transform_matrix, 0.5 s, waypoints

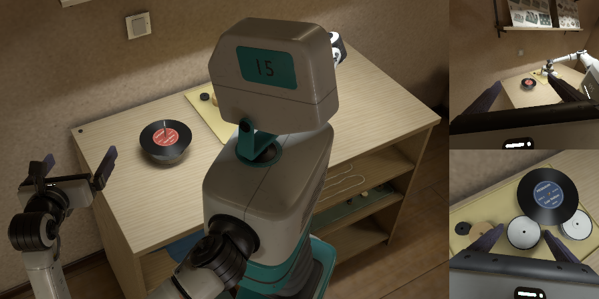R 377 -651 849, 12 -44 -89, -97 -25 0, 112. L 389 196 1315, 35 -89 -30, -89 -42 18, 128. Base. Camera -222 757 2114, 31 -63 -71, -90 -44 -1
right matrix: 0.224 -0.968 0.116 0.377 -0.859 -0.252 -0.445 -0.651 0.459 0.000 -0.888 0.849; gripper: 0.112
left matrix: 0.288 -0.890 0.353 0.389 -0.204 -0.417 -0.886 0.196 0.936 0.183 -0.301 1.315; gripper: 0.128
base: 0.000 0.000 0.000

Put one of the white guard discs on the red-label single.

right matrix: 0.232 -0.965 0.119 0.377 -0.857 -0.261 -0.444 -0.651 0.459 0.000 -0.888 0.849; gripper: 0.080
